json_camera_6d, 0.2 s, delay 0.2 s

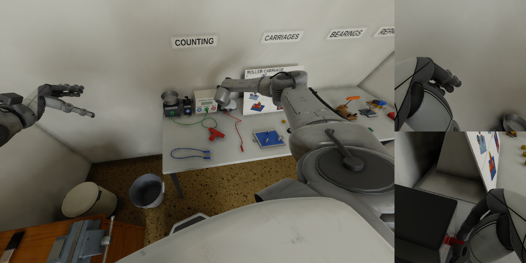R 207 -165 956, -18 23 96, 98 -1 19, 0, tips 18 39 122, 19 62 123, 7 49 68, -11 46 60. L -393 -107 458, 51 -6 86, 59 75 -29, 104, tips 9 10 133, 25 -112 135, 7 -113 135, -11 -113 131. Base. Camera 678, 0 -63 -78
{"right": {"position": [0.207, -0.165, 0.956], "rotation": [-0.052, -0.973, 0.223, 0.982, -0.010, 0.186], "gripper": 0.000, "thumb": [0.018, 0.039, 0.122], "index": [0.019, 0.062, 0.123], "middle": [0.007, 0.049, 0.068], "ring": [-0.011, 0.046, 0.060]}, "left": {"position": [-0.393, -0.107, 0.458], "rotation": [0.625, -0.660, -0.417, 0.595, 0.748, -0.293], "gripper": 0.104, "thumb": [0.009, 0.010, 0.133], "index": [0.025, -0.112, 0.135], "middle": [0.007, -0.113, 0.135], "ring": [-0.011, -0.113, 0.131]}, "base": [0.000, 0.000, 0.000]}

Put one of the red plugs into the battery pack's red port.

{"right": {"position": [0.206, -0.165, 0.957], "rotation": [-0.053, -0.973, 0.224, 0.983, -0.010, 0.186], "gripper": 0.011, "thumb": [0.017, 0.032, 0.122], "index": [0.018, 0.071, 0.124], "middle": [0.007, 0.047, 0.075], "ring": [-0.011, 0.045, 0.066]}, "left": {"position": [-0.393, -0.107, 0.458], "rotation": [0.625, -0.660, -0.417, 0.595, 0.749, -0.293], "gripper": 0.104, "thumb": [0.009, 0.010, 0.133], "index": [0.025, -0.112, 0.135], "middle": [0.007, -0.113, 0.135], "ring": [-0.011, -0.113, 0.131]}, "base": [0.000, 0.000, 0.000]}
